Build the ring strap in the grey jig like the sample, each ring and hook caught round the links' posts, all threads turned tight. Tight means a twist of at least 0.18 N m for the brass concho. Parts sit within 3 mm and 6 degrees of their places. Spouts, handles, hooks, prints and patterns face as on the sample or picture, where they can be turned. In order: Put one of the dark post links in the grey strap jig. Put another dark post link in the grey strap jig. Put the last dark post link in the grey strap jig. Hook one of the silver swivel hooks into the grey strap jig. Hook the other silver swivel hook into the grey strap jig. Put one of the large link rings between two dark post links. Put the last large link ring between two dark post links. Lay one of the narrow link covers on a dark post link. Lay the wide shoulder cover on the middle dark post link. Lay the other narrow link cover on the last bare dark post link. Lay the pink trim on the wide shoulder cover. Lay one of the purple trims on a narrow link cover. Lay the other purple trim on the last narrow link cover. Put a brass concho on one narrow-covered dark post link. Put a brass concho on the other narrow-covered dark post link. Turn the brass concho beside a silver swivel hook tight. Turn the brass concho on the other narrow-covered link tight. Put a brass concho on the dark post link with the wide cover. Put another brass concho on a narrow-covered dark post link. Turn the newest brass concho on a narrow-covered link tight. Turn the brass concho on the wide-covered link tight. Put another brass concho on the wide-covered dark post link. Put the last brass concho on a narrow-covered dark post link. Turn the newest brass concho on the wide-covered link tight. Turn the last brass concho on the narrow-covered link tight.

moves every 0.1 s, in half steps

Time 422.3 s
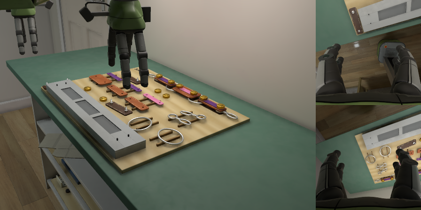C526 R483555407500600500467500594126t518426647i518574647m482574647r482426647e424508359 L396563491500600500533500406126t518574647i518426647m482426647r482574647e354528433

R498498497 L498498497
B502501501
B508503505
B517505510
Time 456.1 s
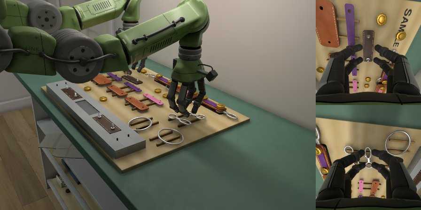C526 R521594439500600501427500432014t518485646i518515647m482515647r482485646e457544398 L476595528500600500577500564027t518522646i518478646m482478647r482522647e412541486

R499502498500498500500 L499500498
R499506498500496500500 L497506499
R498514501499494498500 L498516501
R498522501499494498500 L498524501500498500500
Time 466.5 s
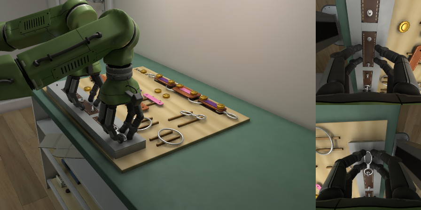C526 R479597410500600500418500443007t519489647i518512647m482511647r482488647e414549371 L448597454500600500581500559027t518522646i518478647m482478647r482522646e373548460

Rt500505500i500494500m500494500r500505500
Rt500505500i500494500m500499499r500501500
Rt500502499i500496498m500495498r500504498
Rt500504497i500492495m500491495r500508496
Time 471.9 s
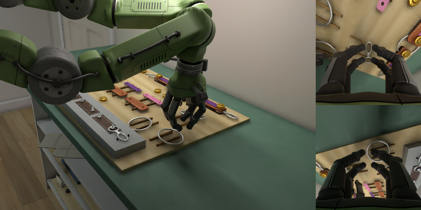C526 R517595422495599514407500464012t519486647i518514647m482514646r482486646e449551388 L524594452500600500547500588015t518516647i518485647m482485647r482515646e447523456

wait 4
R496498501 L496498501
hold
hold
L494498502
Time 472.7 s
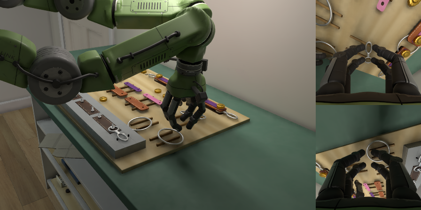C526 R517595422495599513407500464012t519486647i518514647m482514646r482486646e449551388 L524594452500600500547500588015t518516647i518485647m482485647r482515646e446523456

hold
hold
L497500502
R497504499 L497504502
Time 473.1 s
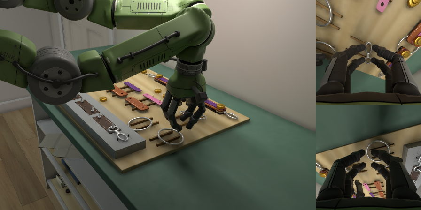C526 R517595422495599513407500464012t519486647i518514647m482514646r482486646e449551388 L523594453500600500547500588015t518516647i518485647m482485647r482515646e446524456

R497512499 L497512502500502500500
R497522499 L496522501
R497526499 L496526501
R497528499 L496526501
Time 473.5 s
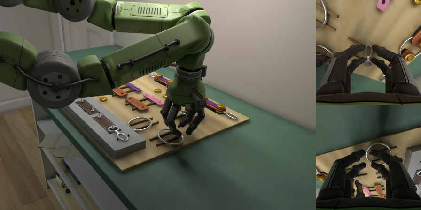C526 R517600422495599513407500464012t519486647i518514647m482514646r482486646e448553387 L523599453500600500548500588015t518516647i518485647m482485647r482515646e447524457

R496520501 L496518501e506494501
R496510501500500500500 L496510501
hold
R498500501 L496500501
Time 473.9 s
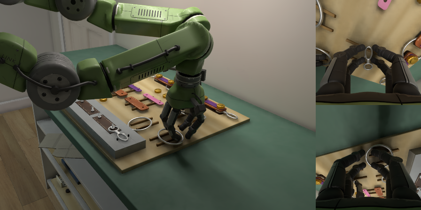C526 R516602422495599513407500464012t519486647i518514647m482514646r482486646e448554387 L523601453500600500548500588015t518516647i518485647m482485647r482515646e447524457

Rt500502500i500498500m500499500r500502500 Lt500497500i500502500m500502500r500498501
Rt500505500i500495500m500496500r500505500 Lt500494500i500505500m500505500r500496501
R497498499t500505500i500495500 Lt500494500i500505500m500505500r500495500
Rt500505500i500495500m500496500r500505500 Lt500494500i500505500m500505500r500494500
Rt500505500i500494500m500496500r500505500 Lt500494500i500506500m500506500r500494500
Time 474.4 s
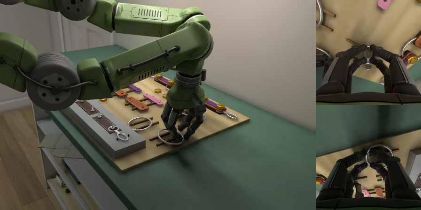C526 R516602422495599513407500464003t519490647i518510647m482511646r482490647e448554387 L523601453500600500548500588005t518510647i518489647m482488647r482511647e447524456

Rt500505500i500495500m500496500r500505500 Lt500498499i500502499m500502499r500497499
Rm500496500r500504500 L496500501t500496497i500507496m500507496r500493496
Rt500502499i500496498m500497499r500503499 Lt500495497i500509495m500510495r500490495
Rt500505496i500491495m500493496r500508495 Lt500494497i500511495m500511495r500489495
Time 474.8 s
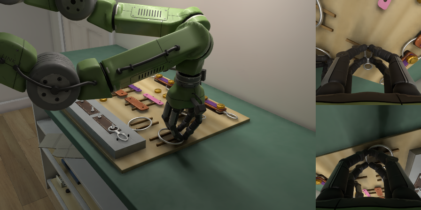C526 R516602422495599513407500464000t519494647i518507648m482508647r482493648e448554387 L523601453500600500548500588001t518507646i518490647m482489647r482510647e447524456

Rt500509495i500486493m500488494r500513493 Lt500493497i500512495m500512495r500487494
Ri500485493m500487494r500514493 Lt500492496i500513494m500514494r500486493
Li500514494
hold
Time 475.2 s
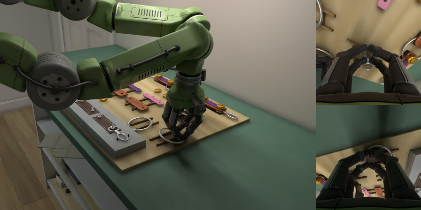C526 R516602422495599514407500464000t519495646i518506647m482506646r482495646e448554387 L523601453500600500548500588001t519507646i518490647m482490647r482510647e447524456

Rt500505498i500490496m500493497r500508497
hold
hold
Rt500503498i500494496m500496498r500505497
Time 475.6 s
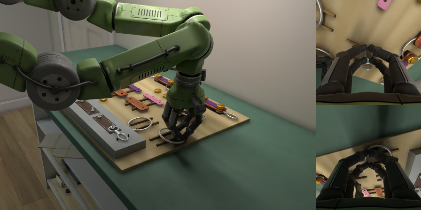C526 R516602422495599513407500464000t519494646i518506647m482506646r482494646e448554387 L523601453500600500548500588001t519507646i518490647m482490647r482510647e447524457

Rt500497499i500502498m500503499r500497499
Rt500492500i500508500m500507501r500492500
Rt500492501m500507501r500492501
Ri500506501r500493501
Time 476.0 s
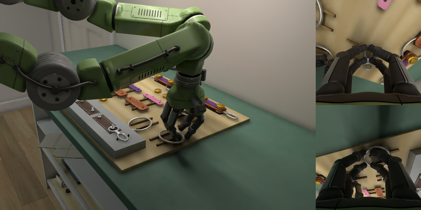C526 R516602422495599513407500464008t519488646i518512646m482512646r482489646e448554387 L523601453500600500548500588001t519507646i518490647m482490647r482510647e447524456

hold
Rr500499500
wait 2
R498498501494504499500
R499498503489510495500
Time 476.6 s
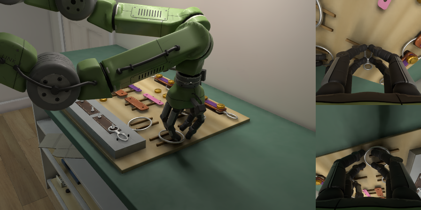C526 R517602422495599512407500464012t519485647i518514647m482514647r482486646e448554387 L523601453500600500548500588001t519507646i518490647m482490647r482510647e447524456

R501498504487514495500
R499500506485514496500
R499502503485512496500
R499502503489510498500
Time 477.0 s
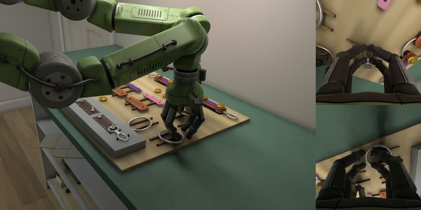C526 R517603422499600502404500473012t519485647i518514647m482514646r482486646e448554389 L523601453500600500548500588001t519507646i518490647m482490647r482510647e447524456

R498502501
R497502502
hold
hold
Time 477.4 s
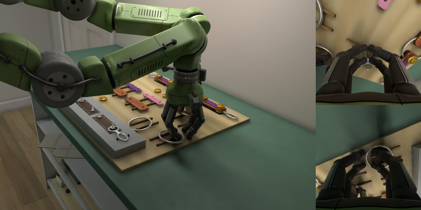C526 R517603422499600500403499476012t519485647i518514647m482513646r482486646e449554390 L523601453500600500548500588001t519507646i518490647m482490647r482510647e447524456

R496500501499500498500t500503500i500497500m500499501r500502500
Rt500506500i500495500m500496501r500505500
Ri500495500
Rt500506500i500495500m500495500r500505500
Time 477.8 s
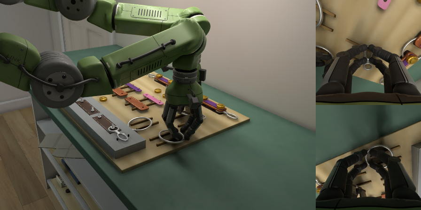C526 R517603422500600500403500476003t519491647i518510647m482510647r482490646e448554390 L523601453500600500548500588001t519507646i518490647m482490647r482510647e447524457

R498498501t500506500i500495500m500494500r500505500
Rt500501500i500494500r500505500
Rt500502499i500497499m500498499r500501500
R497500499t500505497i500493496m500493496r500505497
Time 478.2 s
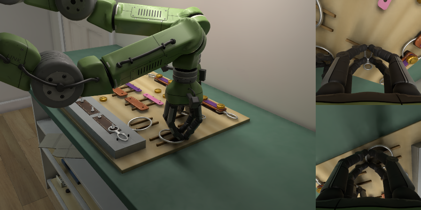C526 R517603422500600500403500476000t519493647i518507648m482507648r482492647e449554390 L523601453500600500548500588001t519507646i518490647m482490647r482510647e447524456

Rt500508496i500492495m500491495r500507496
Ri500491496r500509496
Rt500507497i500490495m500490495r500510495
Rt500507497i500488495m500489495r500511495
Rt500508496i500487494m500488494r500513494
